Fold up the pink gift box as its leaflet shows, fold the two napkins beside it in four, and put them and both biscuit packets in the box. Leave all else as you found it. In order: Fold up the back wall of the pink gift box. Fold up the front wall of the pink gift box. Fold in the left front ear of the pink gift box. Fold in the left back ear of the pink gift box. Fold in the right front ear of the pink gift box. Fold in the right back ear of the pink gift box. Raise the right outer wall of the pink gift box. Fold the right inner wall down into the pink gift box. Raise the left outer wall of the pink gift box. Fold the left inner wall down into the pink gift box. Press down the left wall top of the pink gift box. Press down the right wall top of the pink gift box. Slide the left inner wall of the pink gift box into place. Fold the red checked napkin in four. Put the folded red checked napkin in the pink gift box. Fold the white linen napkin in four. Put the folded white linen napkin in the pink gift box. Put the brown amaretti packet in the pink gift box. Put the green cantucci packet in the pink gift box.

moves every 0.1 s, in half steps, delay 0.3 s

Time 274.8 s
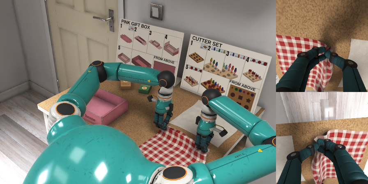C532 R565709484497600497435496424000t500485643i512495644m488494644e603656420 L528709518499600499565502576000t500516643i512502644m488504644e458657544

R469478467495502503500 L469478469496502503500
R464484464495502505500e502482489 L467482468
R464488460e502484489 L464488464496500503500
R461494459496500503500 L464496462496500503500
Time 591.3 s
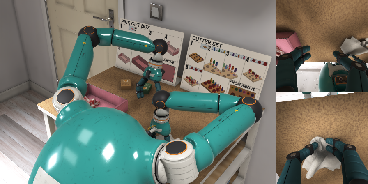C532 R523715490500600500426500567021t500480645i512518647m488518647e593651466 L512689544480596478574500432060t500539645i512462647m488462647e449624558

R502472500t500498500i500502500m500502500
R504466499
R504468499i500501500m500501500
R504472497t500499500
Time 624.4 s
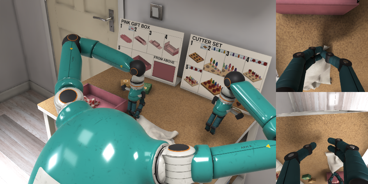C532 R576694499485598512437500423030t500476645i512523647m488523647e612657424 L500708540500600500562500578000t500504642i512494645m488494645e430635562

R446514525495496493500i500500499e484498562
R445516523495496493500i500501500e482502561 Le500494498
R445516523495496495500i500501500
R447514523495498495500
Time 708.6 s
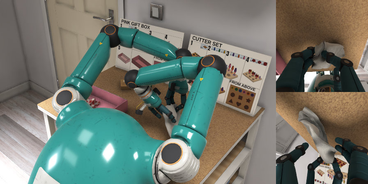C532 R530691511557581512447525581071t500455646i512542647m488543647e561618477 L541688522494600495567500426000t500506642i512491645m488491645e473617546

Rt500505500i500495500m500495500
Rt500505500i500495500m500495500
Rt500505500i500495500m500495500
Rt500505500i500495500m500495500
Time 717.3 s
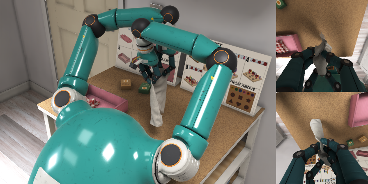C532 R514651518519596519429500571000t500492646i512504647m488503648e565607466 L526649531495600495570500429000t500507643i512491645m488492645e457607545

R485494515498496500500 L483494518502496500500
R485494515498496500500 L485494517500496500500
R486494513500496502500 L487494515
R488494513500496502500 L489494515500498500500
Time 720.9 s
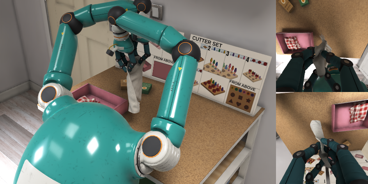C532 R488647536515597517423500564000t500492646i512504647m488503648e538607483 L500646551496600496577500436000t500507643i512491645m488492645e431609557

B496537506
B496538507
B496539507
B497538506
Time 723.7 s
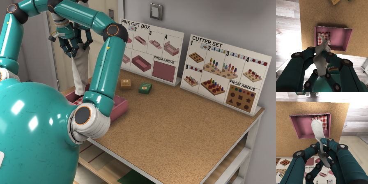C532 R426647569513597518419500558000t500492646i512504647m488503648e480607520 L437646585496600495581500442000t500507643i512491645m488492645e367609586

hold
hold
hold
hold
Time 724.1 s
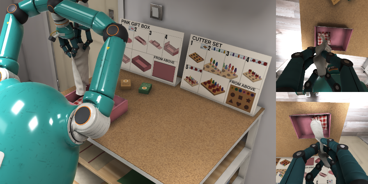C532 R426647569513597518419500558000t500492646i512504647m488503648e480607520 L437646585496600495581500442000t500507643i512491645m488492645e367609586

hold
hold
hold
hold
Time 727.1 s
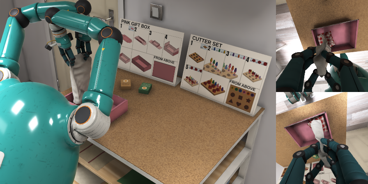C532 R422661573518597513438501579000t500492646i512504647m488503648e475613526 L437660586495600497562500422000t500506643i512491645m488492645e366615591

R514526487 L512526489
R521524482500496502500 L519524484500496500500
R524518479500494500500 L523518483500494500500
R526510478500492500500 L523512483500492500500
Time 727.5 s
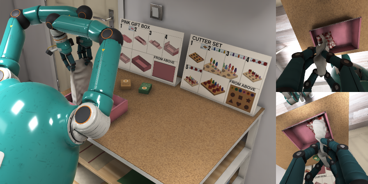C532 R423668573519597513441501581000t500492646i512504647m488503648e476614526 L438666585495600497559501419000t500507643i512492645m488492645e367617591

R528506476500490500500 L523506481500490500500
R529504474498488500500 L525504481500488500500
R533502471498488500500e541496480 L528502478500488500500
R533502471500488500500e540494476 L528502478500488500500
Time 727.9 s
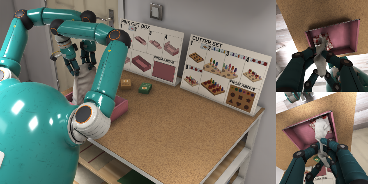C532 R428672569518597514438500578000t500492646i512504647m488503648e483615525 L443670582495600497562501422000t500507643i512492645m488492645e371617591

R531504471500488500500 L526502478500488500500i500510496
R531504473498488500500 L527504480500488500500
R532506475498490500500 L527506482500490498500e524492489
R530508476500492500500 L525508481500490498500
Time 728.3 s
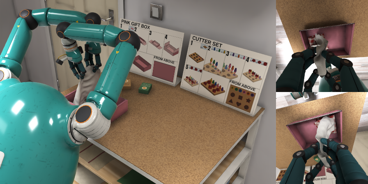C532 R435672563517597515431500572000t500492646i512504647m488503648e492615521 L449671577495600496569501428000t500507643i512492645m488492645e377616590

R526510476500492500500 L523510481500490500500m500510496
R524514479500492500500 L521514484500492500500
R527518480500492500500 L521518484500494500500
R525518481498492500500 L522518485500494500500t500488495i500510496
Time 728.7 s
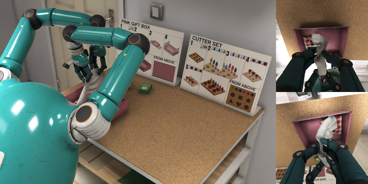C532 R442674558515597517425500567000t500492646i512504647m488503648e501616517 L454672573496600496575500434000t500507643i512492645m488492645e383615588

R523518481498494498500 L520518486500492500500t500488494
R521518482500494498500 L518518486500494500500m500510496
R519516484500496500500 L518518486500496500500i500511495
R520516486 L518516486
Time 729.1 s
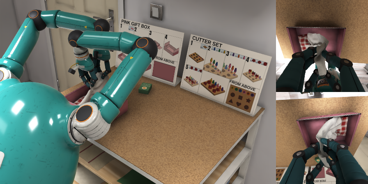C532 R447677554514597517421500562000t500492646i512504647m488503648e508618513 L459676569496600496578501438000t500507643i512492645m488493645e388616587

R518516486e517502484 L516516487t500487494
R516516487500498500500 L514516489500498498500
R514514487 L514514489
R514516489 L514514489m500511495
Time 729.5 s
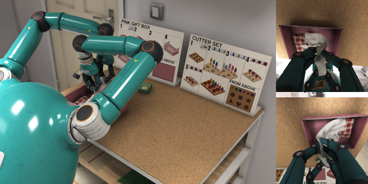C532 R452681550514597518420500560000t500492646i512504647m488503648e513620510 L463680566496600495580501441000t500507644i512492646m488493645e393617586

R512514489 L513514491
R512512489500498500500 L511514492500498500500
R511512492 L511514492
R511514492 L511512494
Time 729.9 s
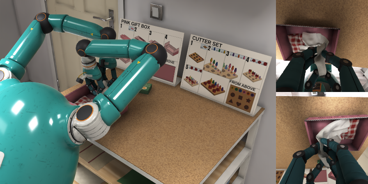C532 R455684548514597518419500559000t500492646i512504647m488503648e516621508 L466683563497600495581500441000t500506644i512492646m488492646e396619585

R509512492 L509512494
R509512492 L509512494
R509510494 L509512494
R509510494 L509510494
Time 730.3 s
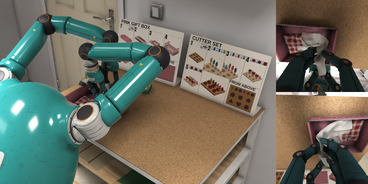C532 R458687546513597518419500558000t500492646i512504647m488503648e518623506 L469686562497600495581500442000t500506644i512492646m488492646e399620584

R507510495 L507510495e511496492
R507510495 L507510495e511496492
Le508504498
R502502498
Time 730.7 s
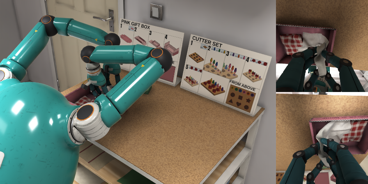C532 R460690544513597518419500558000t500492646i512504647m488503648e520625505 L471688560497600495581500442000t500506644i512492646m488492646e401621584

L500500502
hold
hold
L500500500
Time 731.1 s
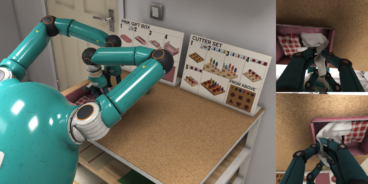C532 R461691544513597518419500558000t500492646i512504647m488503648e521625504 L472690560496600495581500442000t500506644i512492646m488492646e402621583

L500500500
R502500498500500502500 L504500497503500504500
R505502495 L507502496503500505500
R509502494501500504500 L511504494503500505500
R511502494501500506500 L511504494503500505500
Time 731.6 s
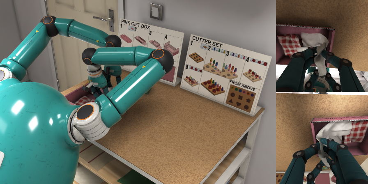C532 R461691544513597518419500558000t500492646i512504647m488503648e521625504 L472690560496600495581500442000t500506644i512492646m488492646e402621583

R513502491499500506500 L513504491505500507500
R513502491499500506500 L514506489506500509500
R513502491501500506500 L514508489506500511500
R515504491501500506500 L516508491506500511500
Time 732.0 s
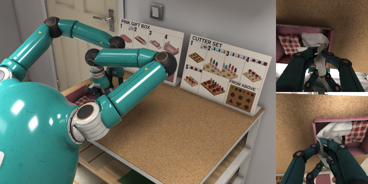C532 R463691542510598519419497558000t500492646i512504647m488503648e524626501 L474691558492600498581505442000t500506644i512492646m488493645e406622581

R516506491502500508500 L518510490506500511500
R516508489502500510500 L518512488509500513500
R516508489502498508500 L516514489509500513500
R516508491502500508500 L516514489508500511500
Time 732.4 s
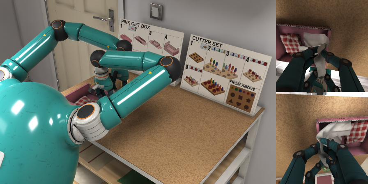C532 R466692541505598519419493558000t500492646i512504647m488503648e528628496 L477692556484599502580515443000t500506644i512492646m488493645e414623575

R513510491502500508500 L515514491506500511500
R513512491502500508500 L513514491506500511500
R511512494502500508500 L513514491506500509500
R511510494499500506500 L511514492505500507500i500512495
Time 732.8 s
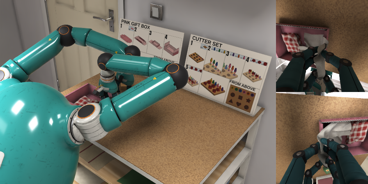C532 R469694538499598520419487558000t500492646i512504647m488503648e533632488 L480695554475596508579525444000t500506644i512492646m488493645e422626568

R507510495499498504500 L509512494505500507500
R507510495501500504500 L507512495503500505500
R507508495501500504500 L505510497503500505500
R505506497501500504500 L505508497503500505500
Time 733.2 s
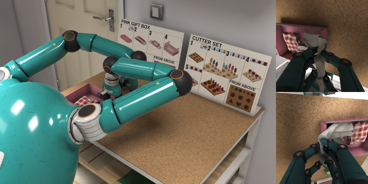C532 R471697537494598520420483557000t500492646i512504647m488503648e536635483 L483698552468594511577533445000t500506644i512492646m488493645e429630562

hold
hold
R500500500
hold
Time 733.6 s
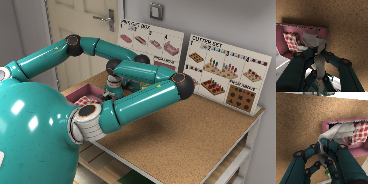C532 R472698536491597521420480557000t500492646i512504647m488503648e538636480 L484700551464592513575537446000t500506644i512492646m488493645e432634559

L502502500
L505502497t500492496i500508497m500507497
L507502496t500501500i500500499m500499500
L509502494500500498500t500509502i500493501m500493501
L511504494497500496500i500494501
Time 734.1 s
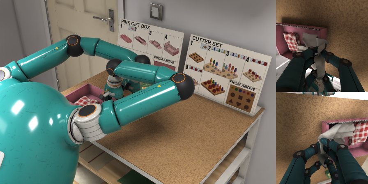C532 R472698536491597521420480557000t500492646i512504647m488503648e538637479 L484700551464592513575537446000t500506644i512492646m488493645e432634558

L513504491497500495500t500513501i500490501m500489501
L515504491495500495500t500505500i500496500m500495500
L516504489495500493500t500508500i500492500m500492500
L518504488495500493500t500503500i500496500m500496500
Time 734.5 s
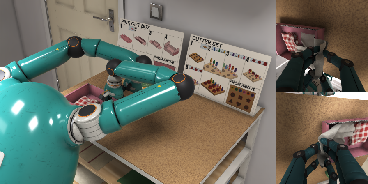C532 R472698536491597521420480557000t500492646i512504647m488503648e538637479 L486701550465593513576536446007t500512645i512488646m488488646e433635557

L520502486495500493500t500508500i500492500m500492500
L522502485495500493500t500504500i500496500m500496500
L522502485494500491500t500508500i500492500m500492500
L520502486494500491500t500504500i500496500m500496500
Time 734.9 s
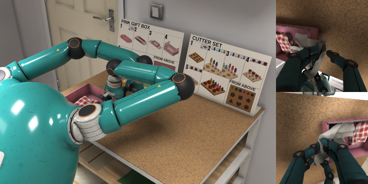C532 R472698536491597521420480557000t500492646i512504647m488503648e538637479 L489701548470595509577530444024t500521645i512481647m488480646e434636556

L520500488496500493500t500507500i500492500m500493500
L518500488497500495500t500503500i500496500m500496500
L516498489497500496500t500505500i500495500m500495500
L513496491
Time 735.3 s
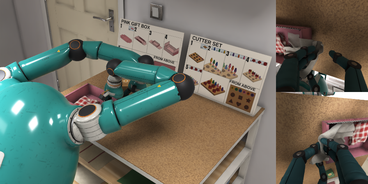C532 R472698536491597521420480557000t500492646i512504647m488503648e538637479 L494702544475597505579523443038t500528645i512474647m488473646e435637555

hold
L502498498
hold
hold
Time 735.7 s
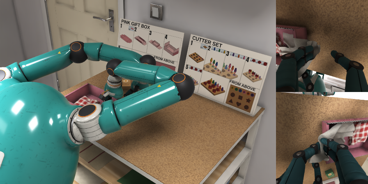C532 R472698536491597521420480557000t500492646i512504647m488503648e538637479 L498701542478598503580520443048t500533645i512468647m488468647e437639552

hold
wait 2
L501488504500496500500
L501476506500492500500
L501472506500490500500
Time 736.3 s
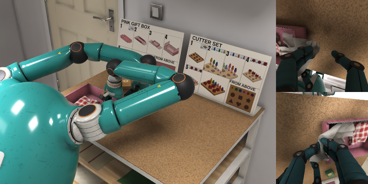C532 R472698536491597521420480557000t500492646i512504647m488503648e538637479 L498701542478598503580520443050t500534645i512467647m488467646e437639552

L502472508502488500500
L500472508502488502500
L498474509500488502500
L493480507500486502500
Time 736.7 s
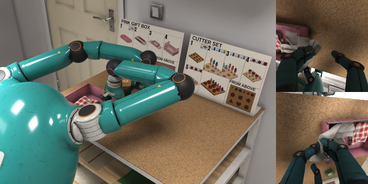C532 R472698536491597521420480557000t500492646i512504647m488503648e538637479 L498696543478598502583520448050t500534645i512467647m488467646e437638552

L492484510502482500500t500499500i500501500
L486486513502480500500m500501500e487480517
L479488518500476502500e482476522
L470490524500474502500t500496499i500503499m500503499e474476536
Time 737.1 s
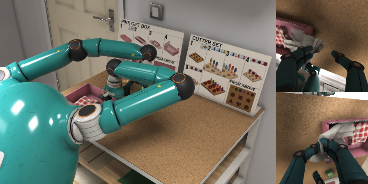C532 R472698536491597521420480557000t500492646i512504647m488503648e538637479 L497691545477597501588521457050t500534645i512467647m488467646e436636551

L463490530502472502500t500498500i500502500m500502500
L456490533502470502500t500497500i500503500m500503500
L450490535502468502500t500499500i500501500
L448492535500468502500t500497500i500503500m500502500
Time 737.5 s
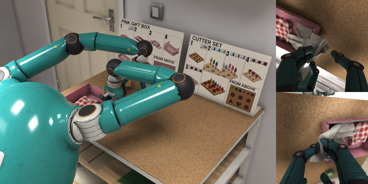C532 R472698536491597521420480557000t500492646i512504647m488503648e538637479 L492689549476597497594522474046t500532645i512469646m488469646e432631557

L450494535500468502500t500501500i500501500m500499500
L453498532503466504500t500497500i500503500m500502500
L456500527503464504500t500501500i500500501m500499500
L461504520502464502500t500497500i500502500m500502500
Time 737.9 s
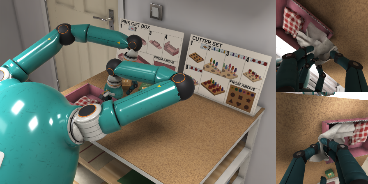C532 R472698536491597521420480557000t500492646i512504647m488503648e538637479 L481687557477597493597523497041t500529645i512472646m488471646e422625568

L462506516502464502500t500499500i500501500m500502500
L464510513500464502500t500497500i500503499e463484520
L465512511500464502500t500499501i500501500m500502501
L465512507503466504500t500497500i500503500m500502500
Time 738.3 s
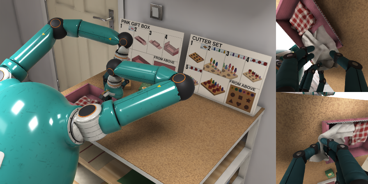C532 R472698536491597521420480557000t500492646i512504647m488503648e538637479 L472687562478597489594524524039t500528645i512473647m488472646e412621576

L464514505503468504500t500499500i500501500m500502500
L468516504502470502500
L470516504502470502500m500501500
L472514504502472502500m500501500
